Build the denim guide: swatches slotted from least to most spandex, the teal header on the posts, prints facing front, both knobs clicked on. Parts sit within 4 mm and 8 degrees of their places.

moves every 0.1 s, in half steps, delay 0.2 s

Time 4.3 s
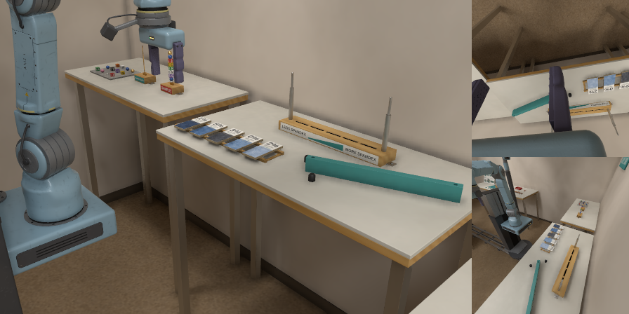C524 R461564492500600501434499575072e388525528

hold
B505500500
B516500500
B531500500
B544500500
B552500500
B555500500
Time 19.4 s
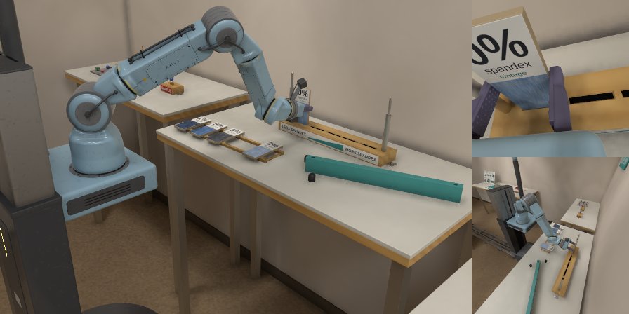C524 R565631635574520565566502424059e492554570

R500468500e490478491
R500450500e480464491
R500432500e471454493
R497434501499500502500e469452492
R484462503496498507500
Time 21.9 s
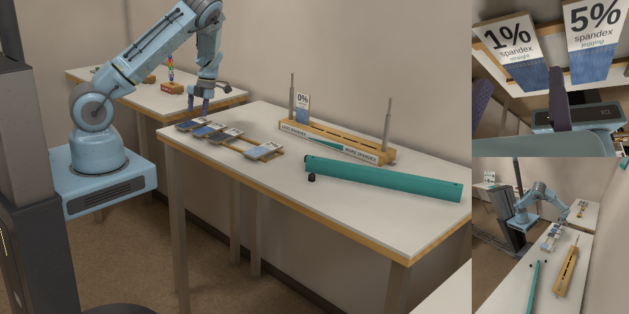C524 R471642650485598485570500429066e478542593

hold
hold
R500514500
R497528501502502501500
R497540501
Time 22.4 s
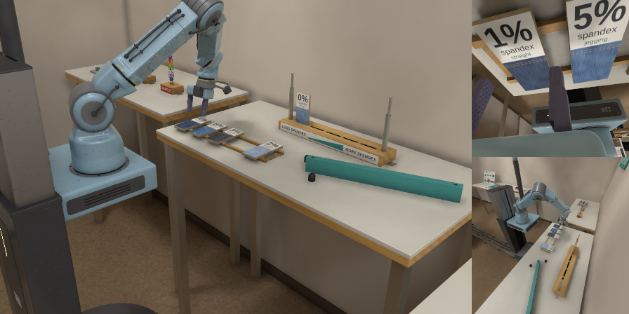C524 R471644650485598485570500429066e478543593

R497542501
R497534503
R497520503500500500460
R497508503500500500460
R497502503500500500460
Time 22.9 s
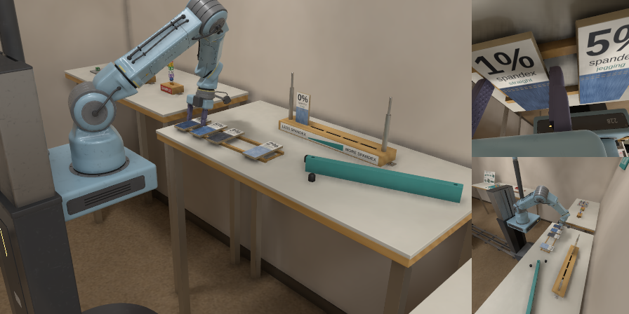C524 R470653651484598486570501428066e481548597

R499500502500500500460
R500500500500500500490
R500500500500500500490
R500500500500500500490
hold
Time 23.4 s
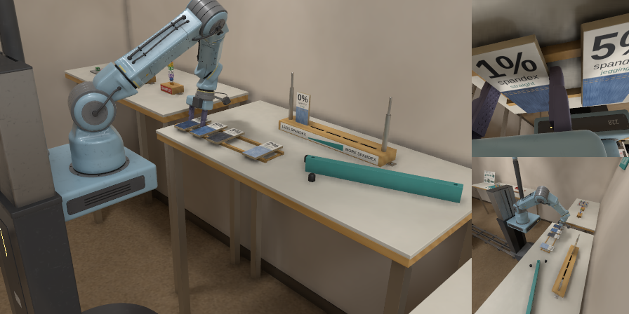C524 R470653651484598486570501428055e480548597

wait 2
R500492500
R503484499502500501500
R513474492508500496500
R528466484514500494500
R547460473526498490500
R564456464536498486500e503460398
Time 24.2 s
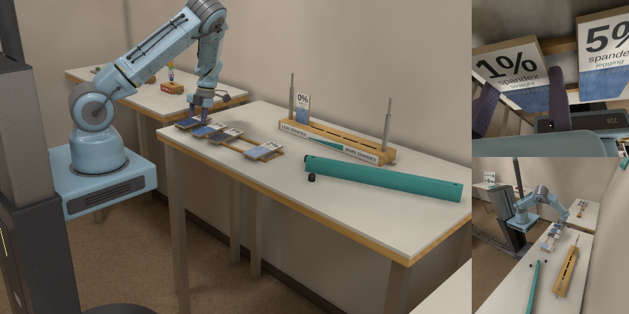C524 R472649650486598489570502428055e480544591

R577456456542498482500e505464382
R585456452546498481500
R587456452549496480500
R589456453547498479500
R588460455545498479500
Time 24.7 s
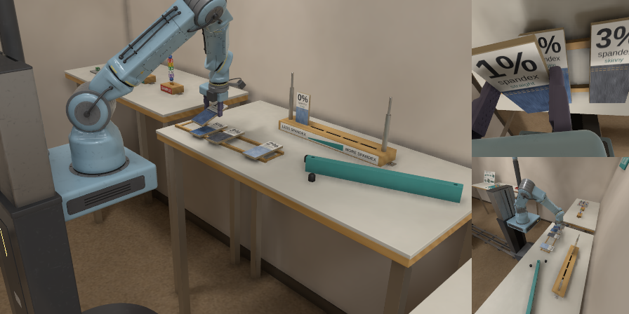C524 R491637640501597526572517433055e480535560

R589462457543500478500
R589470464535504476500
R589478472528506473500
R578486481521508475500
R564490485516508478500e470456572
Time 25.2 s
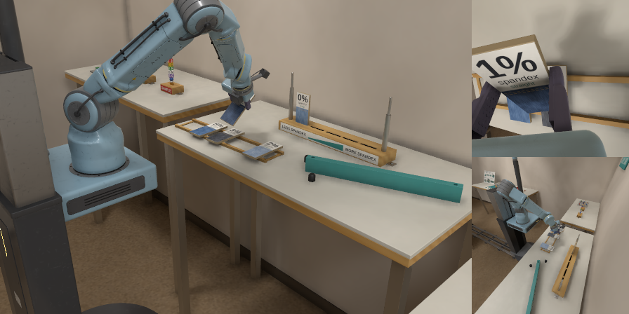C524 R518626628523576561577524441055e478535540

R556490491512508481500e481472565
R559492487511510480500e493490546
R570494485514512477500e507504538
R592490481517514468500e519518533
R608490478519516462500e532532525
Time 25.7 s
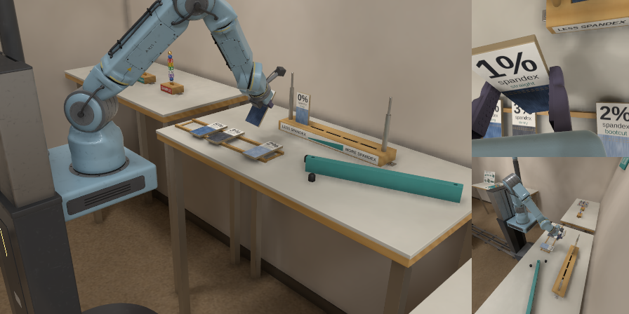C524 R536624624543561567576516437055e475530554

R615490476521518461500e541546515
R608490478521518462500e546552508
R598492481519516466500
R582496493515512473500
R561502507510508482500
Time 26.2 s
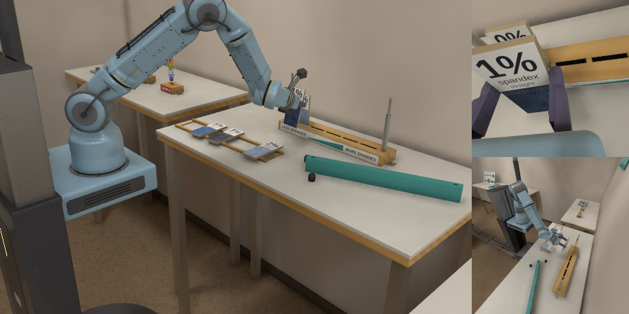C524 R562622618567533566569504428055e486542557

R543506516505504491500
R529510520
R519508519
R510506514
R506502508
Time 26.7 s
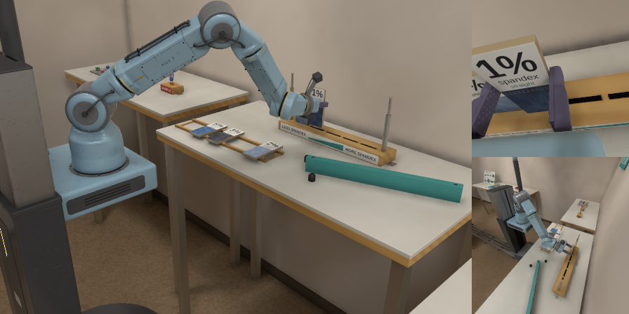C524 R576623621573521565566501425055e491550561

hold
hold
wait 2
R500502500
R497506501
R497508503
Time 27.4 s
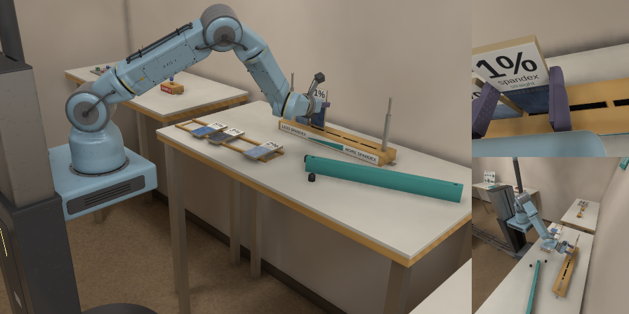C524 R577623622573521565566501425055e492551562

R497508503
R499510502
R499510502
R500510500
R500510500
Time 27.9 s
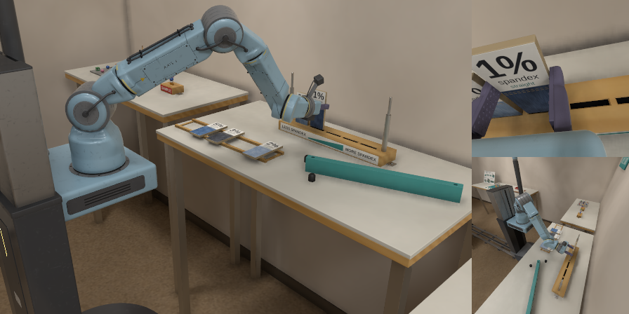C524 R576626622573521565566501425055e493553562

R500512500
R499512502
R500510500
R500510500
R500510500
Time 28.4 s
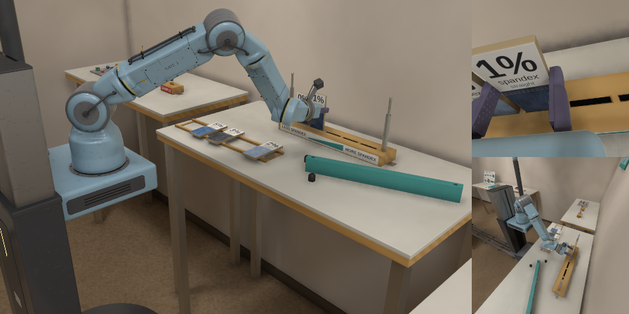C524 R576629623573521564566501425055e494555563

R500510500
hold
R500504500
hold
hold
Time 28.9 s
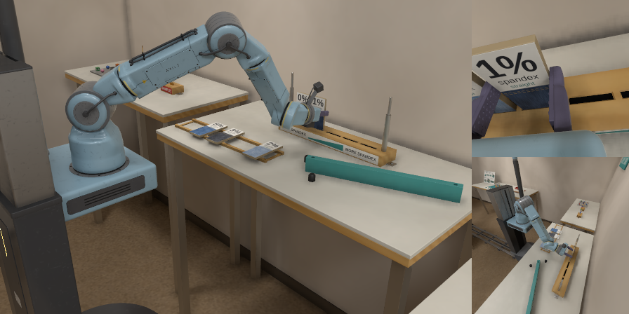C524 R576631623573521565566501425055e494556563

hold
R501500498500500500510
R501498498500500500504
R501494498
R500488500
R500470500e490482491
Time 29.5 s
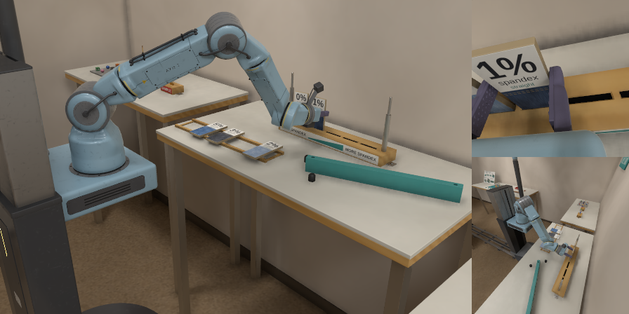C524 R576631622573521565566501425059e494556563

R500450500
R500436500
R498434499
R490458493497500501500
R478486482496500507500
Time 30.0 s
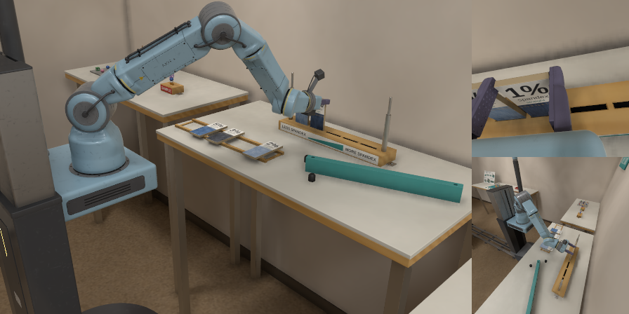C524 R576618622573521565566501425059e489547561

R462508469489496515500
R449516463484492524507
R450522467484488531500e480474451
R457524476484486531500e489490442
R463526478484486531500e498506428
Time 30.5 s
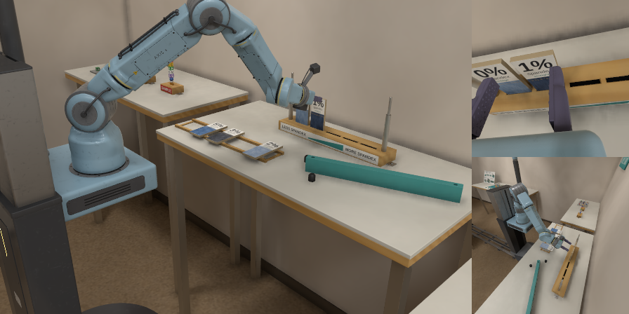C524 R565619614563542566570505429066e483539554

R468522481487488527500e501516425
R480514485489492520500e503518444
R485512489493492517500e499504479
R484510491493492515500e494488513
R482514492493494517500e490480537
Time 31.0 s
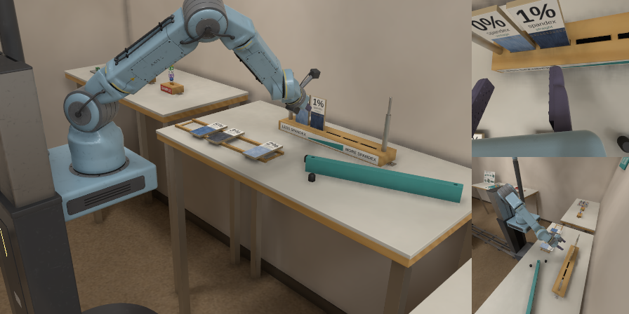C524 R559623610547559566575512435066e483541540

R482512490493494517500
R482512490493492517500
R477514486489492520500
R465524478483490528500
R455530471472488535500
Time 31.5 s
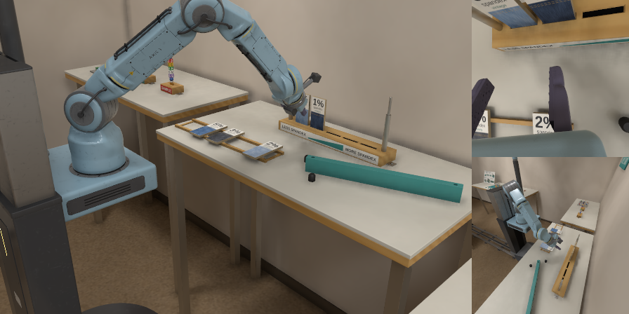C524 R552628607530572563577521439066e480536551

R450536465459492537500
R448536464449498534500
R451534463442502530500
R452534461439504526500
R453534464440504525500
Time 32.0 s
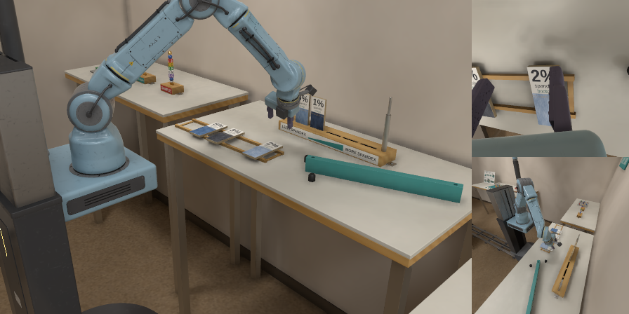C524 R540636598504595531573519435066e477533575

R456530467444504524500
R466522474456502519500
R478514482471502512500
R489508490486500506500
R496504499493500502500
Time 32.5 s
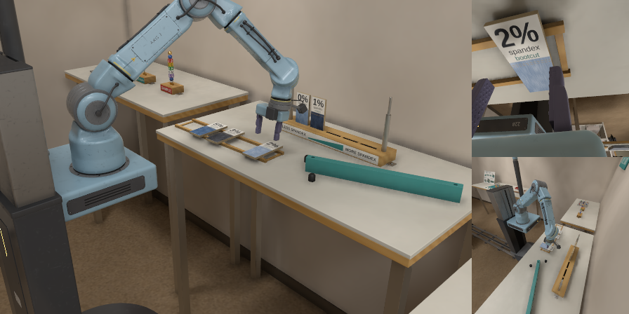C524 R530642590486598488570501428066e474539595

hold
hold
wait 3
R499502502
hold
hold
